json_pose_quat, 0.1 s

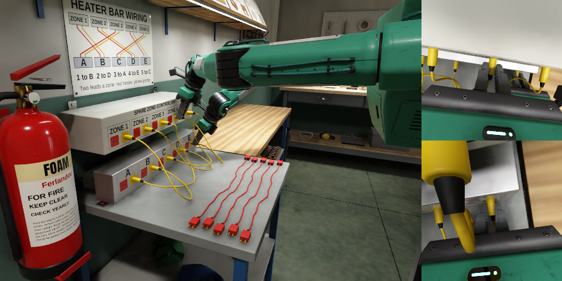R 758 -234 53, 50 0 -86, 0 -100 0, 12. L 779 -132 189, 42 -1 -91, -1 -100 1, 13. Base. Camera 272 812 424, 35 -89 -30, -93 -38 3
{"right": {"position": [0.758, -0.234, 0.053], "rotation": [0.002, 0.965, -0.001, 0.262], "gripper": 0.012}, "left": {"position": [0.779, -0.132, 0.189], "rotation": [0.005, 0.977, -0.002, 0.214], "gripper": 0.013}, "base": [0.000, 0.000, 0.000]}

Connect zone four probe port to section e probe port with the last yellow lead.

{"right": {"position": [0.757, -0.234, 0.054], "rotation": [0.003, 0.966, -0.001, 0.257], "gripper": 0.023}, "left": {"position": [0.777, -0.131, 0.190], "rotation": [0.001, 0.977, -0.003, 0.211], "gripper": 0.023}}
